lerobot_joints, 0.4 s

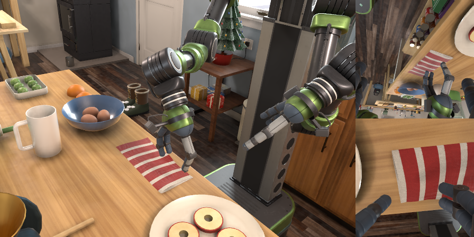R joints -31 55 48 34 -80 123, 659 197 63, 0 0 -100, -2 -100 0, 65, tips 0 -42 145, 12 41 146, -12 41 147. L joints 35 18 125 40 -100 -157, 520 334 170, 22 -60 -77, 94 34 0, 126, tips 0 75 145, 12 -74 147, -12 -74 147. Torso joints 556. Camera 1063 663 532, -57 -66 -50, -78 63 6
{"right_j1.pos": -31.0, "right_j2.pos": 54.5, "right_j3.pos": 47.9, "right_j4.pos": 33.6, "right_j5.pos": -80.0, "right_j6.pos": 123.0, "right_grip.pos": 52, "right_thumb_x.pos": 0.0, "right_thumb_y.pos": -41.5, "right_thumb_z.pos": 145.0, "right_index_x.pos": 11.5, "right_index_y.pos": 40.8, "right_index_z.pos": 146.4, "right_middle_x.pos": -11.5, "right_middle_y.pos": 41.0, "right_middle_z.pos": 146.5, "left_j1.pos": 34.6, "left_j2.pos": 18.3, "left_j3.pos": 124.6, "left_j4.pos": 40.3, "left_j5.pos": -99.6, "left_j6.pos": -156.9, "left_grip.pos": 100, "left_thumb_x.pos": 0.0, "left_thumb_y.pos": 75.5, "left_thumb_z.pos": 145.4, "left_index_x.pos": 11.5, "left_index_y.pos": -74.3, "left_index_z.pos": 146.9, "left_middle_x.pos": -11.5, "left_middle_y.pos": -74.0, "left_middle_z.pos": 147.0, "t1.pos": 556.3}

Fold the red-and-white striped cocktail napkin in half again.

{"right_j1.pos": -31.0, "right_j2.pos": 54.3, "right_j3.pos": 45.6, "right_j4.pos": 33.7, "right_j5.pos": -77.9, "right_j6.pos": 121.5, "right_grip.pos": 52, "right_thumb_x.pos": 0.0, "right_thumb_y.pos": -41.8, "right_thumb_z.pos": 145.1, "right_index_x.pos": 11.5, "right_index_y.pos": 41.1, "right_index_z.pos": 146.4, "right_middle_x.pos": -11.5, "right_middle_y.pos": 41.3, "right_middle_z.pos": 146.5, "left_j1.pos": 34.6, "left_j2.pos": 18.3, "left_j3.pos": 124.5, "left_j4.pos": 40.3, "left_j5.pos": -99.6, "left_j6.pos": -156.9, "left_grip.pos": 100, "left_thumb_x.pos": 0.0, "left_thumb_y.pos": 75.4, "left_thumb_z.pos": 145.4, "left_index_x.pos": 11.5, "left_index_y.pos": -74.2, "left_index_z.pos": 146.9, "left_middle_x.pos": -11.5, "left_middle_y.pos": -73.9, "left_middle_z.pos": 147.0, "t1.pos": 556.3}
